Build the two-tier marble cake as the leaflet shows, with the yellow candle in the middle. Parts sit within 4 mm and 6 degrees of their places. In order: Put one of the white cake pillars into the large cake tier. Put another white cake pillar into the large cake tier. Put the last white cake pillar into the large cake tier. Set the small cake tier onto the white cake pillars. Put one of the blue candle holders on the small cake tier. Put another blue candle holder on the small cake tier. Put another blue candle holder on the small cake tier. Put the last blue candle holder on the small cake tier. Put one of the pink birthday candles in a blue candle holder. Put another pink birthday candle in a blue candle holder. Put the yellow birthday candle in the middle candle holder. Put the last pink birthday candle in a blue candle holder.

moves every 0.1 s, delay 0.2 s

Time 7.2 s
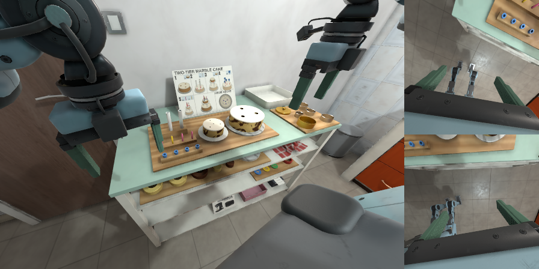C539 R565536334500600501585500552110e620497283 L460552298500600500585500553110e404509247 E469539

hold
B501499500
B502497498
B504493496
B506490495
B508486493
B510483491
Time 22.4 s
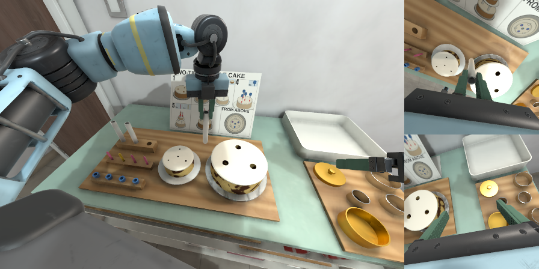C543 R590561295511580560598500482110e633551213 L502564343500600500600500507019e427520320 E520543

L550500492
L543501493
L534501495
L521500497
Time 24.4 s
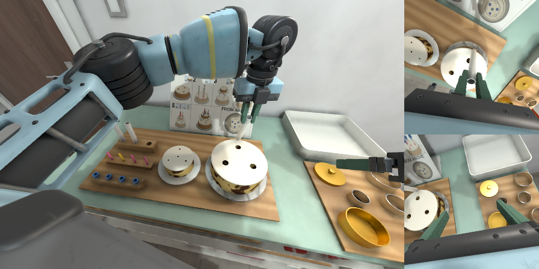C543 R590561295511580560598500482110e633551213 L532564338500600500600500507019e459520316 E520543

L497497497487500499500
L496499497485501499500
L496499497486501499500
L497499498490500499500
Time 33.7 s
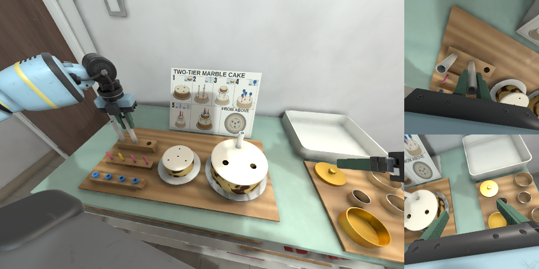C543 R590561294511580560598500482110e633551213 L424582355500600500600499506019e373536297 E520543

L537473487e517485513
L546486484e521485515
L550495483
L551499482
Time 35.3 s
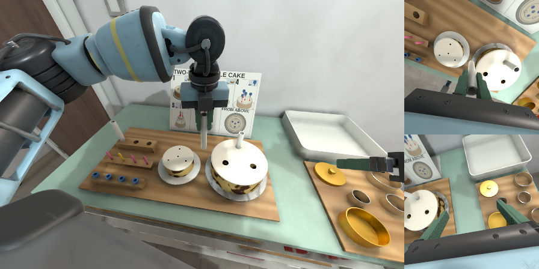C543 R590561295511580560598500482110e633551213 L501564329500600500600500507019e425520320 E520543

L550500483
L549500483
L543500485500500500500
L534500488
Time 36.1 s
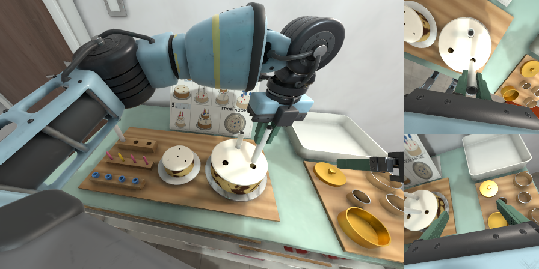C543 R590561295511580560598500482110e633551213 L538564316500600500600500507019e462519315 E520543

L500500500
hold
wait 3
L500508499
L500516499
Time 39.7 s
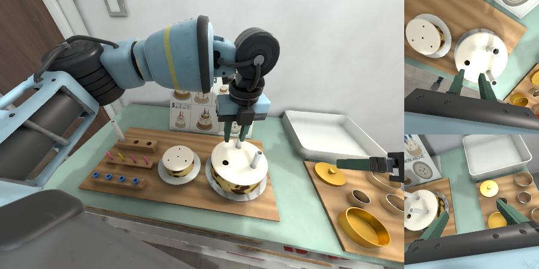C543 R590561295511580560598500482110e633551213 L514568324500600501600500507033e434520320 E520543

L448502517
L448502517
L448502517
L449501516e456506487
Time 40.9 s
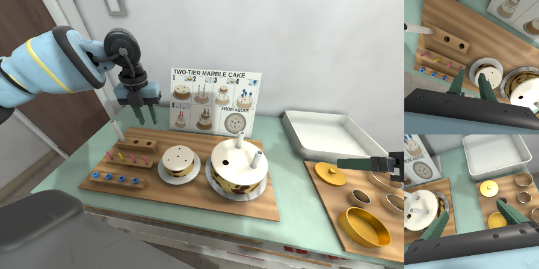C543 R590561294511580560598500482110e633551213 L449570344500600500600500506033e383530306 E520543

L449501517
L450502516
L456502514
L464501512
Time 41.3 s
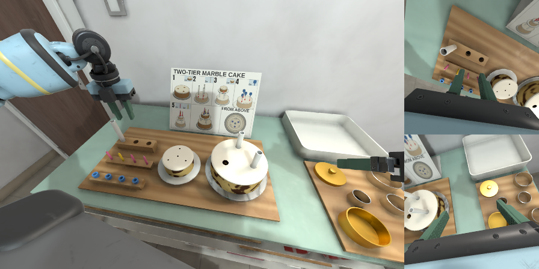C543 R590561294511580560598500482110e633551213 L426570351500600500600500506033e373532298 E520543

L478500508
L489500504
L496500501
hold
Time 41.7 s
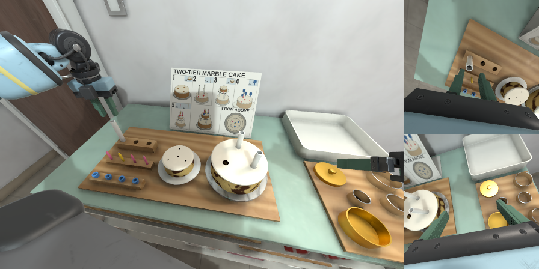C543 R590561294511580560598500482110e633551213 L410571357500600500600500507033e370534293 E520543

hold
hold
hold
L501509500
L501518500
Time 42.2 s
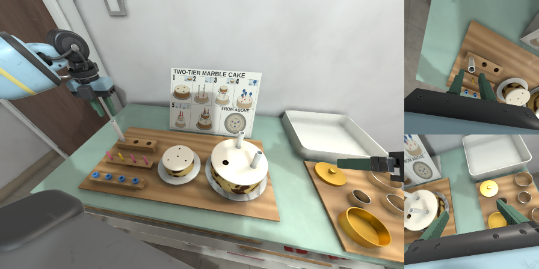C543 R590561294511580560598500482110e633551213 L409571357500600500600500507033e369534293 E520543

L500528500
L500534501e496506497
L499533500e496505496
L500527500e498504498
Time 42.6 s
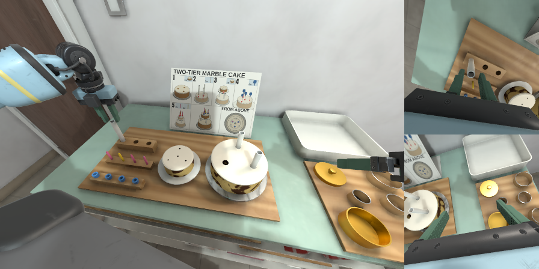C543 R590561294511580560598500482110e633551213 L409580357500600500600500507033e369536293 E520543

L500519500
L500510500
L500504500
L500501500
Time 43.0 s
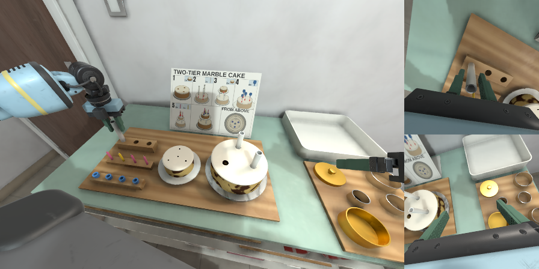C543 R590561295511580560598500482110e633551213 L409591357500600500600500507033e368539292 E520543

L500500500500500500480
hold
hold
hold
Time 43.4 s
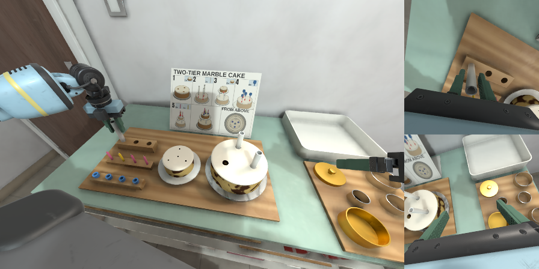C543 R590561295511580560598500482110e633551213 L409591357500600500600500507019e368539292 E520543

hold
L500500500500500500493
L500500500500500500504
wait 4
L500488500
L500475500
L502461499
L505452498
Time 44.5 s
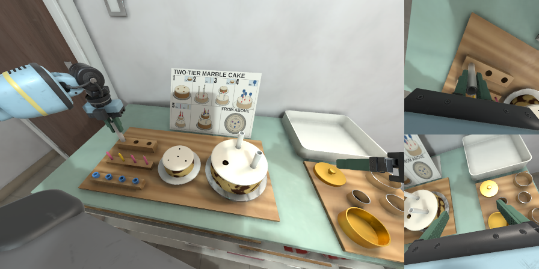C543 R590561295511580560598500482110e633551213 L409588357500600500600500507019e368538292 E520543

L516452494500500500500
L528460490
L540474486e513488512
L548488483e515487513
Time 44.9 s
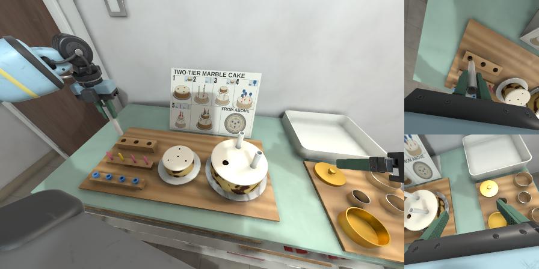C543 R590561295511580560598500482110e633551213 L412571356500600500600500507019e370534294 E520543

L551497482e517491515
L551499482e519493516
L551500482
L552500481
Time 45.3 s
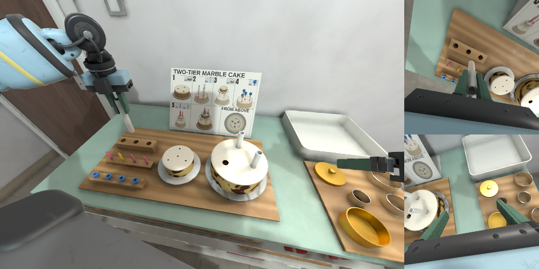C543 R590561295511580560598500482110e633551213 L435564348499600500600501507019e379528302 E520543

L552501481
L552501482
L551500482e535490518
L551500482e536489516
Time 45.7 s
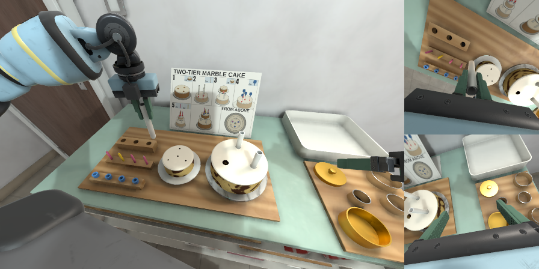C543 R590561294511580560598500482110e633551213 L455563341499600500600501507019e387526308 E520543

L552500481e539491515
L552501481e542493514
L551500482e542492511
L551500482
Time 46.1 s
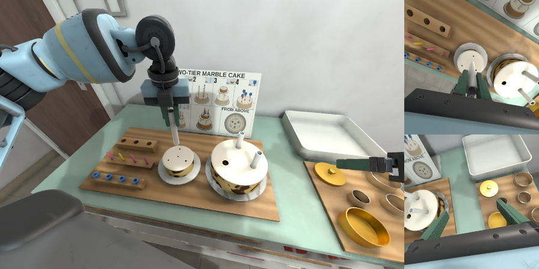C543 R590561295511580560598500482110e633551213 L480564332499600500600501507019e408521317 E520543

L552501481
L551500482
L544500484
L535500487
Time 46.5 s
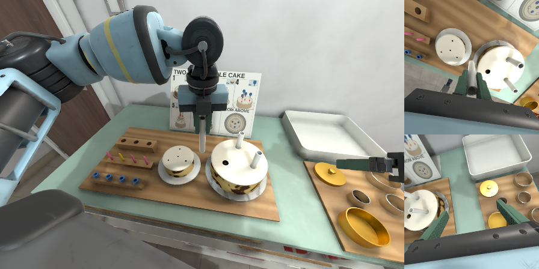C543 R590561295511580560598500482110e633551213 L500564325499600500600501507019e424520320 E520543

L523500492e521497498
L511500497e510496498
L504499499
hold
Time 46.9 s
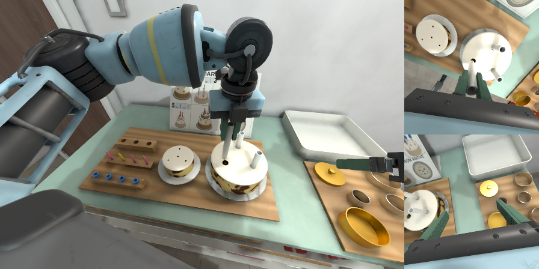C543 R590561295511580560598500482110e633551213 L515564320499600500600501507019e439518320 E520543

hold
hold
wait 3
L499508500
L499516500
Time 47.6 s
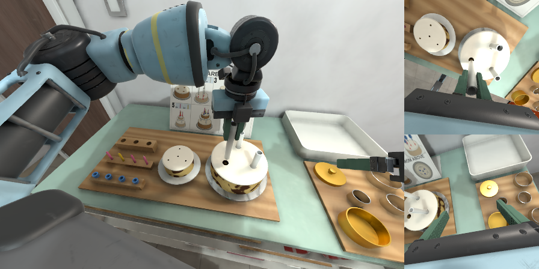C543 R590561295511580560598500482110e633551213 L516564319500600500600500507019e440517319 E520543

L499520500
L500520500
L500524500
L500529500
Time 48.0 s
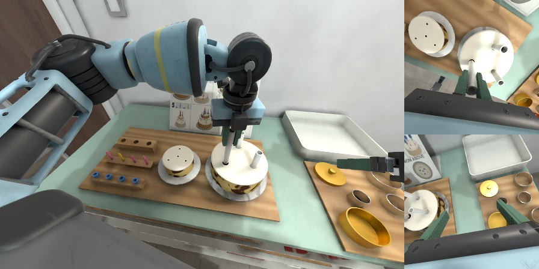C543 R590561295511580560598500482110e633551213 L516572319500600500600500507019e439522320 E520543

L500530500
L500528500
L500521500
L500513500
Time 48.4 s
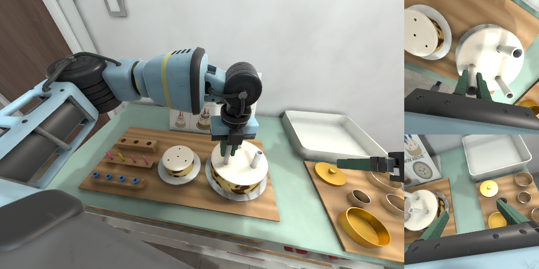C543 R590561294511580560598500482110e633551213 L516584319500600500600500507019e439528322 E520543

hold
L500501500
hold
hold
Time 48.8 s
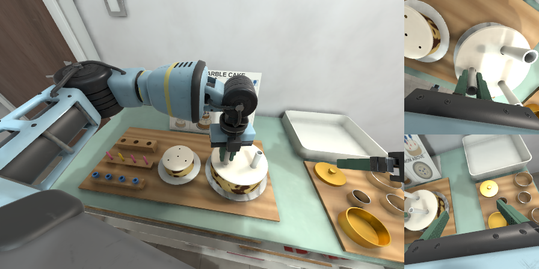C543 R590561295511580560598500482110e633551213 L516587319500600500600500507019e439530322 E520543

L500500500500500500512
hold
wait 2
R494500501500501500478 L500495500
R483500503500502502500 L500485500e500490499
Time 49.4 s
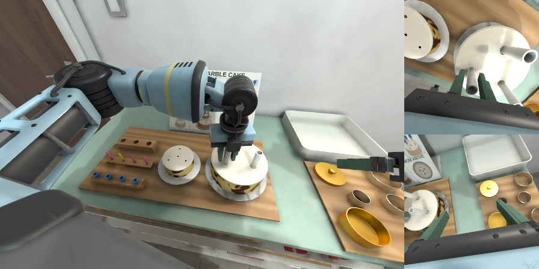C543 R590561295511580560598500482110e633551213 L516587319500600501600500507031e439530322 E520543

R469500507500502504500 L500474500e499484497
R456500510500504506500 L500465500e501480496
R448500511500505507500e480503554 L493464503
R446499511501505507500e477492551 L482465509
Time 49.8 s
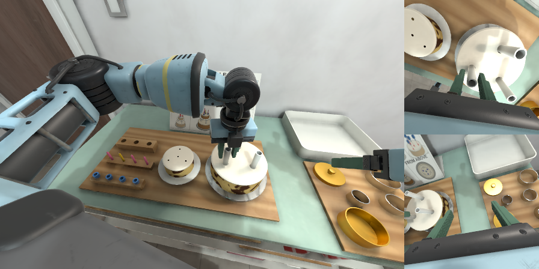C543 R580562297509580559598504479088e629553226 L516580319500600501600500507031e439525321 E520543

R446499511501505507500e477482545 L469474515499498500500
R445500511500505507500e474480544 L459488520498496501500
R445500511500505508500e470481542 L459498521497492503540
R446501511500506509500e469480537 L468501518495488505540
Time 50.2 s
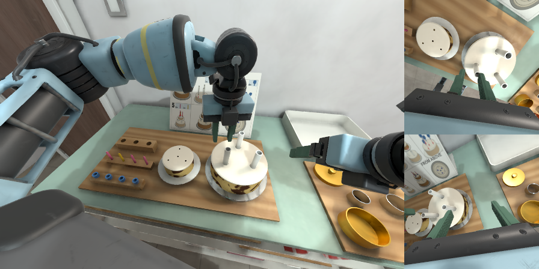C543 R560561301506580559595513472088e622549242 L509567323500600500600500508031e432520320 E520543

R446501510501507511500e465485535 L479501513494485506540
R445501509501508513500 L486501509493484506539
R446502508501508514500 L489502507493483506500
R446501508501509515500 L490502507494483506500
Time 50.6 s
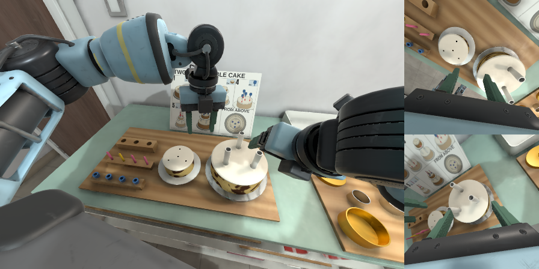C543 R533562306501580560588528462088e603541263 L494567331494599491596508527070e422521320 E520543

R448501507501510516500e460508523 L491502506494484506500
R450501506501510516500e463508519 L491502506493484506500
R453502506501510516500e464509515 L492502506494484506500e503496499
R454502506502510516500e464511513 L492502506494484506500e502493499
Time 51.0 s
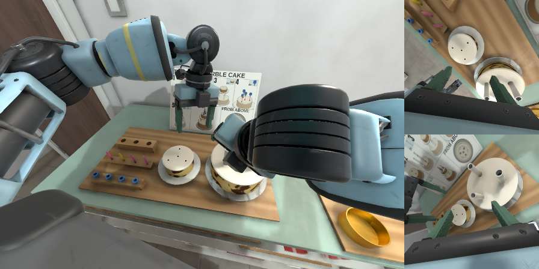C543 R510562310492578561573547450088e585544274 L489567334489597479585520548088e423522320 E520543

R457506505502510516500e467514510 L492501506494484506500e502495500
R461512505501510516500e471519506 L491502507493484506500e502500500
R469523505501510516500e477533501 L492501507494484505500
R478536503501510516500 L492501506494484505500
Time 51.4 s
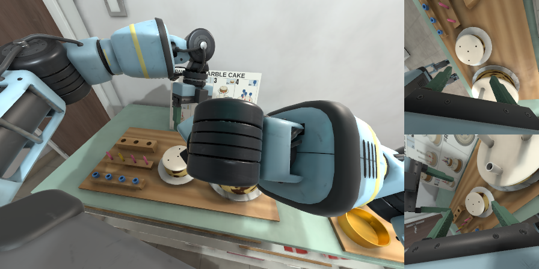C543 R491565312483574565551563442088e571551278 L486568336487593467569533565088e425520320 E520543

R486541501501509514500 L492502506493484506500e502497499
R492538501502507511500 L492501507493484506500e503496499
R497529500501505508500e500535488 L493500506494484506500e502500500
R499517500500503504500e498528490 L493501506494484506500e501504501
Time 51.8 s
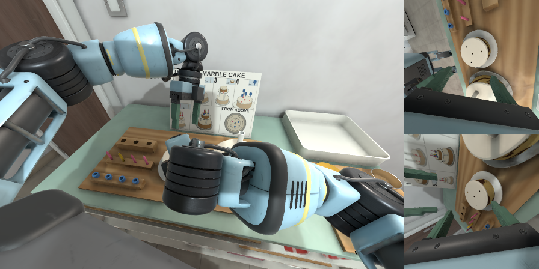C543 R482580314478569569528572437088e567568275 L482569339489588454548545575088e425520320 E520543

R499507500e498515494 L493501507494484506500e501504501
L492502507494484506500
R500501500500500500500 L492503506493484505500
L493504506493483505500
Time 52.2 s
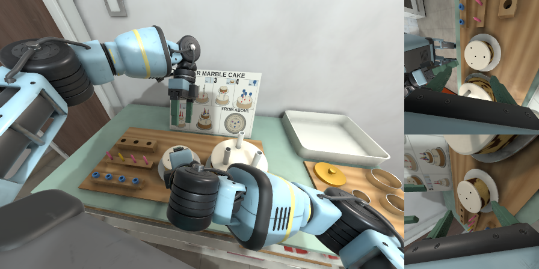C543 R481587314476567570521574436088e566575272 L479569342493583445527554579088e426521320 E520543

L493507506493483505500
L492512506493484504500
L491518504493484502500
L491525503493483500500
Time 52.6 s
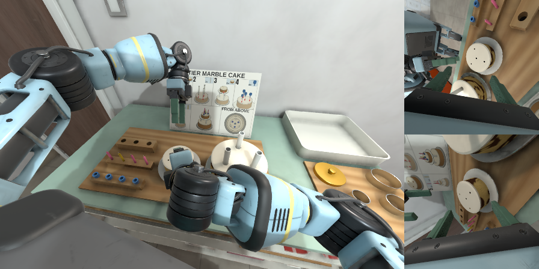C543 R481587314476567570521574436088e566576272 L476572345503576435500565576088e424527321 E520543

L492527502493484499500
L493525501494487499500
L495519501496491499500
L497512501
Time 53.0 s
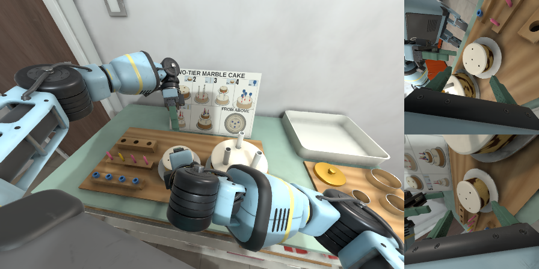C543 R481587314476567570521574436088e566576272 L472582346519569430482572567088e417534321 E520543

L498505500500499500500
L500502500
hold
L500500500
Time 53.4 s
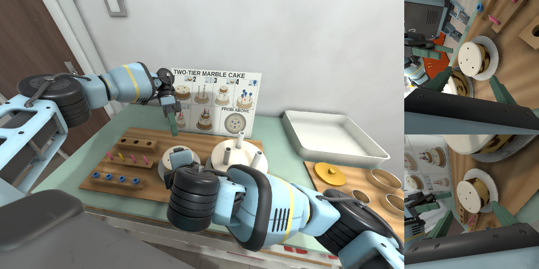C543 R481587314476567570521574436088e566576272 L471587346524567430479574564088e416536321 E520543

hold
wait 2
R501508501 L500508498
R501516503e501516492 L499517496e498504500
R501525504501500500500e500525487 L498526494e496507500
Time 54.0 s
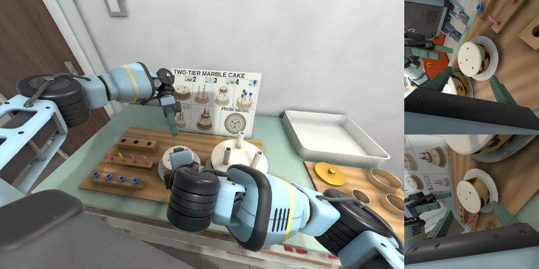C543 R481587314476567570521574436088e567576272 L471587346523567430479574564088e416537321 E520543

R500528504e501524487 L498528493
R500526503e500522487 L498527492
R499520504e497521487 L499522493
R499513506 L500514493
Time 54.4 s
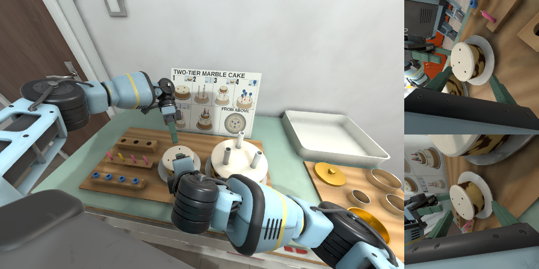C543 R481598316476567571522574437088e567586266 L470598343523567430479574564088e414541321 E520543

R498507506 L501508493
R498503506 L502503493
R498501505 L502501494
R499500504
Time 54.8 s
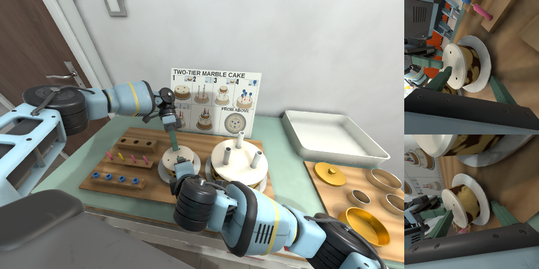C543 R481603318476567571522574437088e566589264 L470603340523567430479574564088e413542321 E520543

hold
hold
hold
R500493500 L500492500
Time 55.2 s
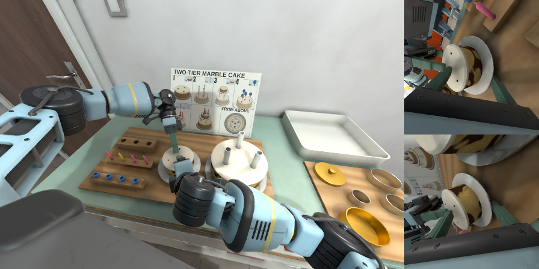C543 R481603319476567571522574437088e565589265 L470604339523567430479574564088e412542320 E520543

R500484500 L500484500
R500474500 L500474500
R500467500e496484511 L500467499
R500462500e495480513 L500462499
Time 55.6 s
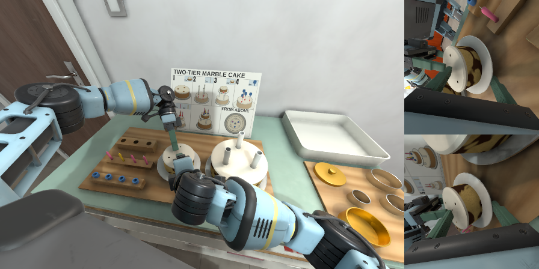C543 R481597319476567570522574437088e564587266 L470597339523567430479574564088e410539320 E520543

R500460500e493480512 L500460499499500500500
R502460501e494480511 L501460499499499500500
R505460501500499500500e498480511 L503460499
R510461501501496500500e506481508 L508462498500496500500
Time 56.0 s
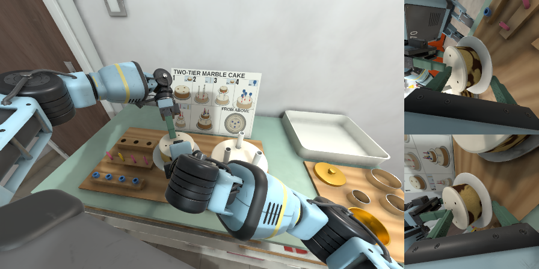C543 R481582319476567570522574437088e562581270 L470583339524567430479574564088e409534319 E520543

R517464501501493500500e516483505 L513464497499492500500
R527469502501489500500 L518469495499489500500
R533476502500486500500 L522477494499487500500
R535484502501485501500 L525484494500486499500
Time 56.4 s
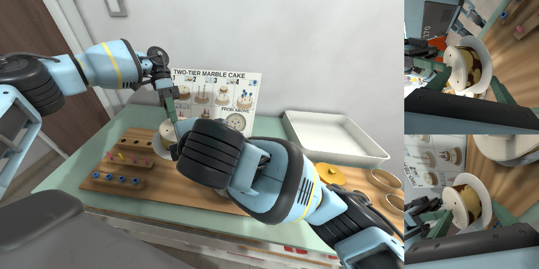C543 R488565319469567567528574439088e568572274 L476565338531567433471574561088e407525317 E520543

R535490502501485501500 L525490494500485499500e494491496
R535495502501485500500 L525495493499485499500
R534498502501485500500 L525498493499485500500
R534500503500485500500 L526499493500485500500
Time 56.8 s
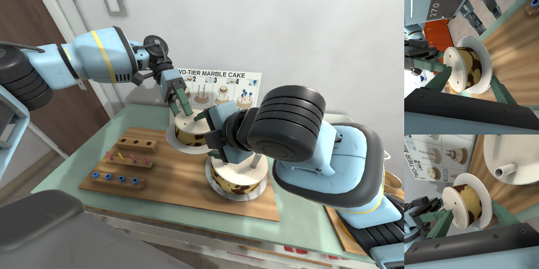C543 R501560319456567560539574446088e580572270 L485560336543567440460574554088e405522316 E520543

R535500503500485500500 L526499493500484499500
R534500503500485501500 L526499493500485499500
R533501503500485501500 L526500493500485499500
R534501504501485500500 L526500493500485500500
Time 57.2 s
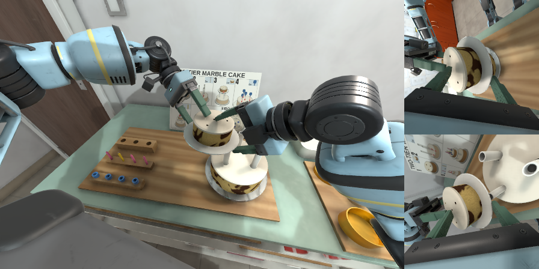C543 R517559320442567547552574458088e596574260 L497560332557567453448574542088e403520314 E520543

R533501504501485500500 L526500492499485500500e501489497
R532501503500486500500 L526499493500485499500e504486497
R531500503500486500500 L525499493500486499500
R526500502500488500500 L521500494500488500500
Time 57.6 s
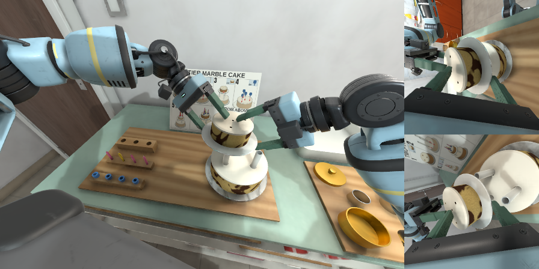C543 R530560321434567535559575469088e601574256 L508560330565567465441574531088e403517314 E520543

R519500502500491500500 L517499495500491500500
R512500501499495500500 L511500497500494500500
R507500500 L507499499
R503500500 L503499500
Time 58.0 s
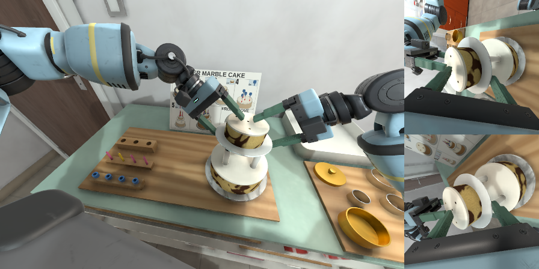C543 R540560322429566524563575479088e604572254 L516560327570567476437574521088e406512313 E520543

R501500500
hold
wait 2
R499503500 L499503499
R499506499 L499507499
